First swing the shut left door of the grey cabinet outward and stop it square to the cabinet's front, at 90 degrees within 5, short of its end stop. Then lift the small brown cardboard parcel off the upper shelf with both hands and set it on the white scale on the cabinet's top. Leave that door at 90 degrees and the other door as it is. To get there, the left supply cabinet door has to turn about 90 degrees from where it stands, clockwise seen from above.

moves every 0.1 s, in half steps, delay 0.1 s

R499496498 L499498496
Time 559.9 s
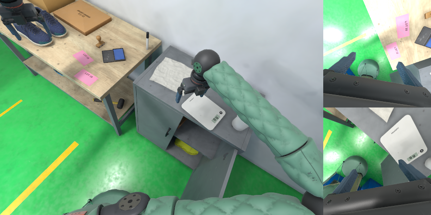C560 R546646344500600500594500534110e611598236 L369629403500600500594500534110e319594287

R499498496
hold
Re502496515 Le509502513
R499496498e501490517 Le506498514
Re503488518 Le504496514
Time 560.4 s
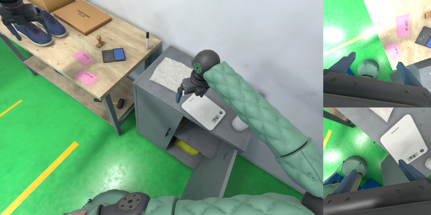C560 R546646344500600500594500534110e612598236 L369630403500600500594501534110e319594287

Re503488518 Le504496514
Re503484518 L499498498e503492513
Re503480518 Le502490515
Re505478518 Le500488515
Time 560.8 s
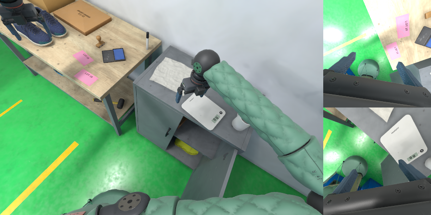C560 R546646344500600500594500534110e612595236 L369630403500600500594501534110e317591288

Re505478518 Le500486515
Re505476520 Le500484515
R499498498e505472520 Le500484515
Re505472520 Le500482515
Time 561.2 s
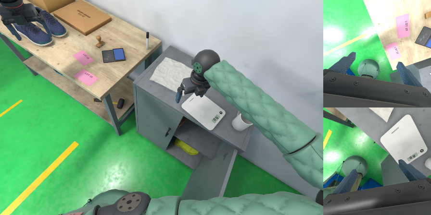C560 R546646344500600500594500534110e613589237 L369630403500600500594501534110e315586288

Re505470520 Le500480515
Re504470522 Le500482515
Re504472522 Le499484516
Re504472522 Le501484517
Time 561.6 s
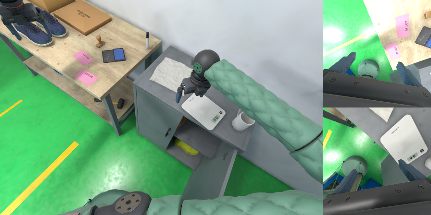C560 R546646344500600500594500534110e614582238 L369630403500600500594501534110e313580289

Re504472522 Le502484515
Re504472524 Le502484515
Re506474524 Le501484517
Re505470526 Le503482518
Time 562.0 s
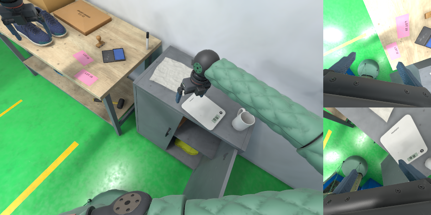C560 R546647344500600500594500534110e615575239 L369630403500600500594500534110e311575289

Re505470526 Le504482516
Re505472526 Le504482516
Re505474526 Le504482516
Re504472528 Le506482516
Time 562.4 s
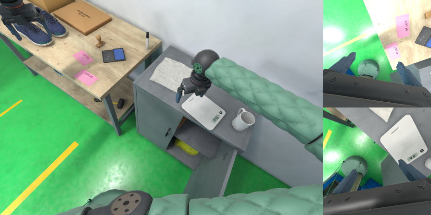C560 R546647344500600500594500534110e615567241 L369630403500600500594501534110e309570290

Re504474528 Le506484516
Re503482526 Le506490516
Re504490524 Le508494515
R499494496e504494522 Le508498515
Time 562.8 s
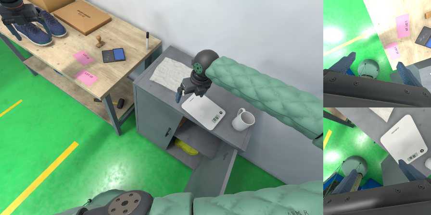C560 R546647344500600500594500533110e616560243 L369630403500600500594501534110e308564291

Re502496521 L499494496
hold
Re502504521 Le511504513
hold
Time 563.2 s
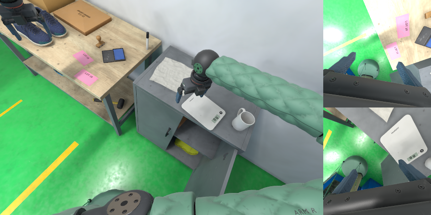C560 R546646344500600500594500533110e616557244 L369630403500600500594501534110e307562292

hold
hold
hold
R498494499500500500460 L501494496500500500460
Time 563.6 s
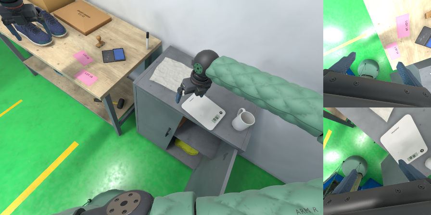C560 R546646344500600500594500534110e616557244 L369630403500600500594501534110e307562292

R492498506499500498460 L510498494502504499460
R484502512499498496460 L523500494502510499460
R473504522498496491460 L537504494503516497460
R468504531499496489460 L548506493505520497475
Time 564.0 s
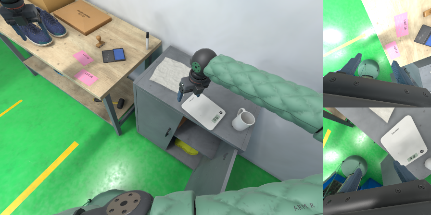C560 R544647346501600499594499534074e616558248 L371630402500600501595500531070e307562292

R465508536499496487460 L553508490505522497500e522510519
R465506536501494488465 L555506489505522497500e526506520
R466506532503494488500 L555504489505520497500
R467504528505496489500 L554504486505520497500
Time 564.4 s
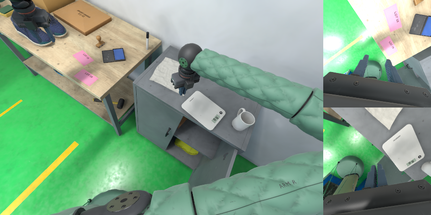C560 R538649352509600498593493537005e617568263 L381632401502600503598497518045e310563294

R470504527507496490500 L547506486505520497500
R474504526507496490500 L543506489505518497500
R476504525507496491500 L540506491503516497500
R479504523508496494500e486528548 L540504492503516497500e522514519
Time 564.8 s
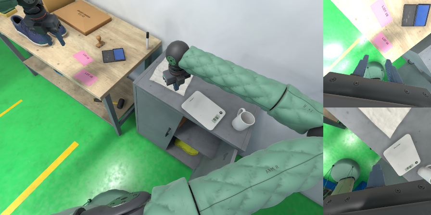C560 R532650359516599502591484539000e616582276 L391634399504600506600496503045e312564296

R481504522510496494500e476470539 L540504491505516497500e522512517
R477502523512496493500 L543504487505518497500e524514519
R472506527514494494500 L547506486505520495500e525518522
R468506533516494496500 L556508487505522495500e528520525
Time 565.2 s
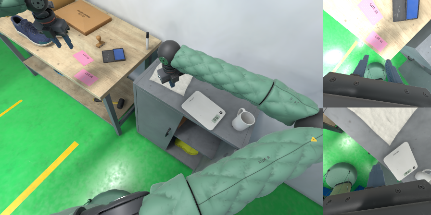C560 R528652365522597508589477541000e613582283 L400635398507599508599494491045e314565297

R464510540519494499500 L565512485507524496500
R460512545525492501500 L578516482509530496500
R457514550528490504500 L593520479510536494500
R454514551531488509500 L603522475510540494500e544536535
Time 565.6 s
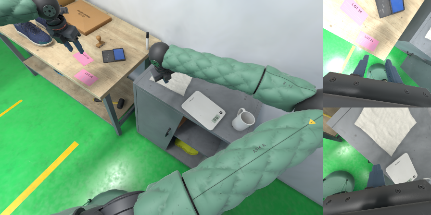C560 R520655375524594523586469541000e607572290 L415639395512599511596492472045e318568300

R454514551533488516500 L608524470512542493500e547532534
R455514548531488521500 L611526467515542492500e547536534
R464516540526488524500 L605526467513540491500e545544533
R469516535523488527500 L603528465513542491500e547546534
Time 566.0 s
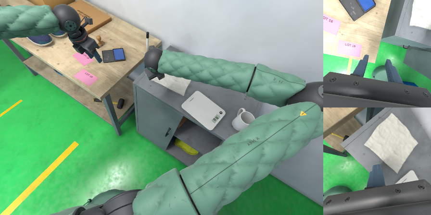C560 R511659386513589544585468541000e605574294 L437645390520597515583491444045e325573306

R478516527521488529500 L604532463513542491500
R487516517515490527500 L601532460513538491500
R498516508512492524500 L597534459511536491500
R508514500509494519500 L586530460511534491500e542552527
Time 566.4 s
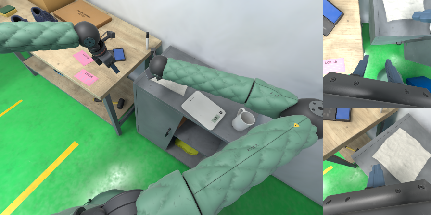C560 R506663392493582556587478544000e611589291 L459652383530594516562493422045e333580311

R517514492509496513500 L574530461509530490500e539550524
R525510486506498508500 L558526464508524492500e529542516
R529512479505500505500 L552526465507520491500e529544516
R534510476504502501500e506640450 L549524466505520491500
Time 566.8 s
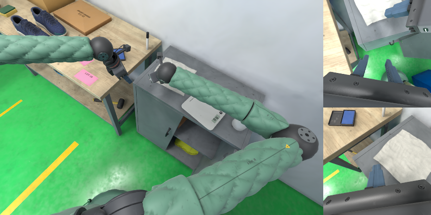C560 R509667392483578560588485545000e618615281 L475658375539591514544495410045e339588315

R540512470505506497500 L548526464505520491500
R557512460504508493500 L547532457505520491500
R572514450503510488500 L551536452505520489500
R583514440502512484500 L552540448503520488500e526560511
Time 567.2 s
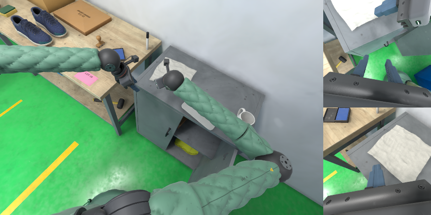C560 R518670386485576563589482542000e618645267 L485665368546588511530496405045e342595317

R589516434503512482500e495572407 L553544444503520488500e527564514
R593518429501512482500e496560397 L556550443501518488500e530570511
R591514428501510482500e493544394 L555548445500516485500e530570511
R588518425501506482500e489546391 L552556448500512485500e531574507
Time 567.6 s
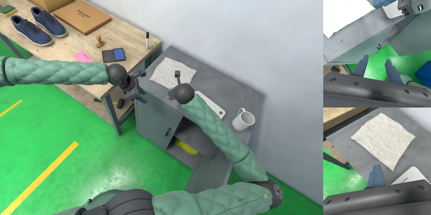C560 R534673375497576565590473535000e617663245 L495673358554584506518496402045e346606319

R584518422501502484500e485540385 L552556448500510485500e532574505
R579518418500500485500e483534377 L552560448497506487500e534574503
R576518415502496486500e477526369 L552564450496502486500e537576502
R571518412504490487500e471518359 L550568454494496486500e535576500
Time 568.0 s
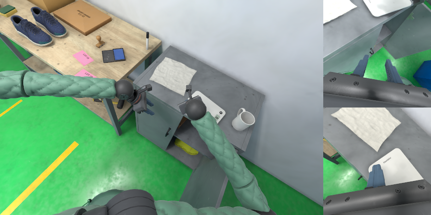C560 R552677360508576565587463532000e613672220 L506685348562578501509494401045e351619320

R563520410505486489500e465508351 L547570459494490486500
R553520407506480493500 L544574463492482485500
R542522404507474496500 L540580468489476487500
R530526402509468498500 L536588475489472487500
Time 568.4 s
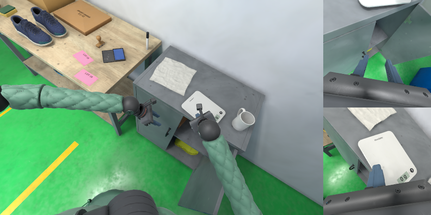C560 R567682339508573568580454540000e605674187 L518702338570571501514488402045e357633319

R521528404508468500500e432484358 L532588482489470487500
R511536410507476504500e402540383 L524592488493470488500
R501544417505484505500e371594412 L519596493499474489500
R488558424502490507500e349622439 L515602500505480491500
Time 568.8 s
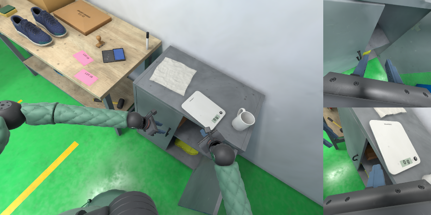C560 R572689320493569572570452552000e589674157 L525720334575565511532478408045e361657313

R479570428500498506500e351602447 L510606507508482492500
R469582433498506508500e370566447 L506610510512486495500
R465582438496512507500e394532449 L501606513515490498500
R462588444493518509500e390530454 L497608518518492501500
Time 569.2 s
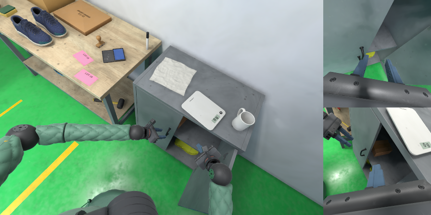C560 R569703305489568573572455553000e559693143 L527743335577560523542480411045e364685300

R460588451493522509500e385536465 L495604519520494502500
R461576462494522507500e391538480 L493588519520496504500
R465566469495522505500e404534487 L491572518517498505500
R472548480495516505500e428528496 L494550513513500504500
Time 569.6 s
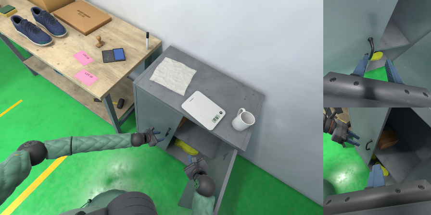C560 R561721295495570571581461544000e534700135 L527764339575556534546492411045e368701288

R481532486497512503500e449520502 L495534509510500503500
R492514492e476510504 L497514503
R497504495
hold
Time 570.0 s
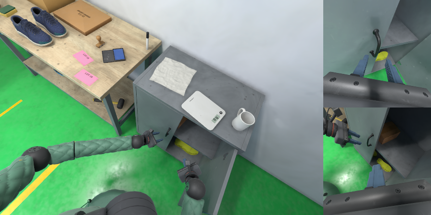C560 R556729292500572570586464537000e522704133 L526773341574555538546499411045e370706284

hold
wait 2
R499494498
L499494498
R499494498
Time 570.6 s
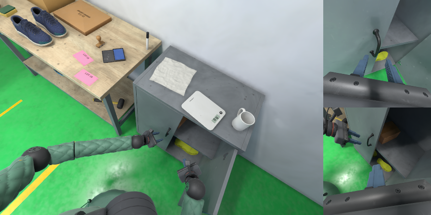C560 R556729292500572570585464537000e522703133 L526772341574555538546499411045e370706284

R499496498 L499494498
hold
hold
L504500501503500497500
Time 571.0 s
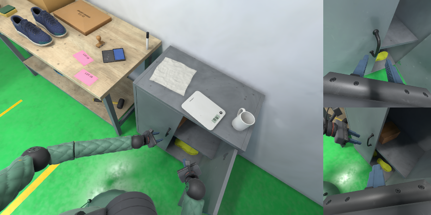C560 R556729292500572570585464537000e522703133 L526772341574555538546499411045e370706284

L511502505504500493500
L524508511508502486500
L534512520512504480500
L542518520512504480500
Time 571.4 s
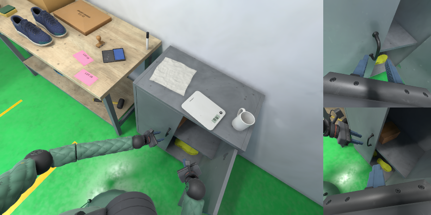C560 R556729292500572570585464537000e522703133 L529774343578549539545500411045e372709281

L544516521509502484500
L539514517505502489500
L531510515
L520506512502500499500
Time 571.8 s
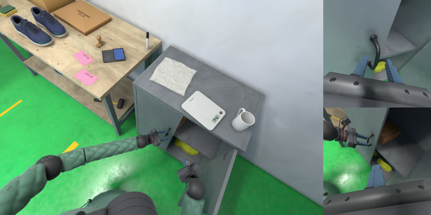C560 R556729292500572570585464537000e522703133 L538778348583538539543500410045e384714276

L513504506
L508500502
hold
hold
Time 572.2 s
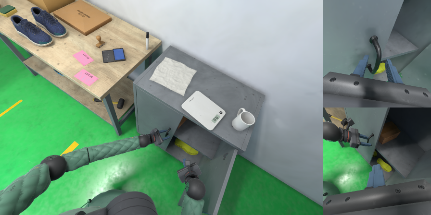C560 R556729292500572570585464537000e522703133 L541779349584538540543500410045e389713276

L499496498500500500460
L499496498501500498460
L499496498501500498460
L499498498500500500461
hold
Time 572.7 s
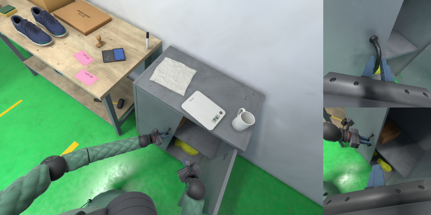C560 R556729292500572570585464537000e522703133 L541779349584537540543500410012e389714275

hold
hold
hold
hold
L495496495
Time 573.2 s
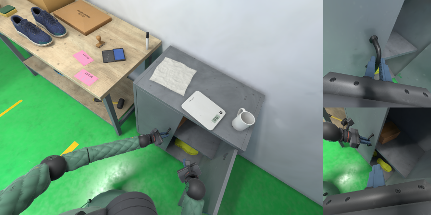C560 R556729292500572570585464537000e522703133 L541779349584537539543498410012e389713276

R500498500501500498500 L489496488504504501500
R501500504502498494500 L483496481506506502500
R502500507500498492500 L475496472506508502500
R502500507501496490500 L465496463506510502500
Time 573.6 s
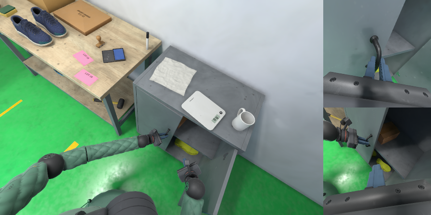C560 R557729293501571570584462538000e522704134 L539779346585538537540498409011e386712277

R504502509501496490500 L458496459506512502500
R504504514501496488500 L450496455506512500500
R505504518502496486500 L441496452507514498500
R505506520502494484500 L431496449509516496500
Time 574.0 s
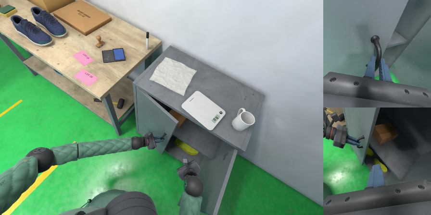C560 R557730295504571570581456540000e523705136 L531779339587540529532497405011e374707283

R504506522502494484500 L423496449509518496500
R504506522502494484500 L416496451507518496500
R506506524502496484500 L411496456507520496500
R505508526502496486500e498526529 L411494462508518494500
